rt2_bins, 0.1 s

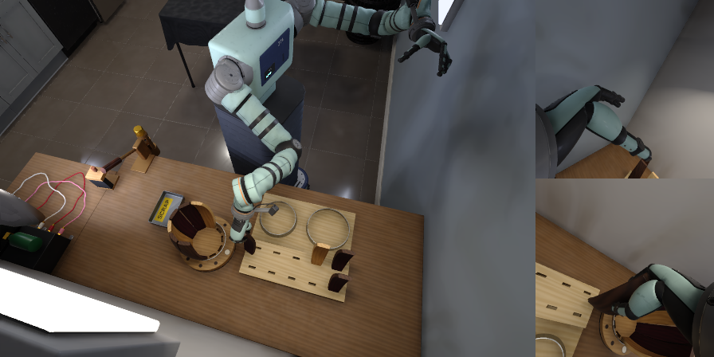R 338 -567 267, 1 16 -99, 0 -99 -16, 8, tips 12 24 104, 17 45 106, 3 45 106. L 540 -20 603, -4 -98 -22, -99 7 -15, 81, tips 13 10 103, 18 -89 104, 3 -89 105. Base. Camera 581 -717 1115, -31 37 -88, 82 57 -5

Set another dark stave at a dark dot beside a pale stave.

0 108 131 125 127 128 119 255 128 128 128 128 128 128 128 128 128 128 128 128 128 128 128 0 128 128 128 128 128 128 128 128 128 128 128 128
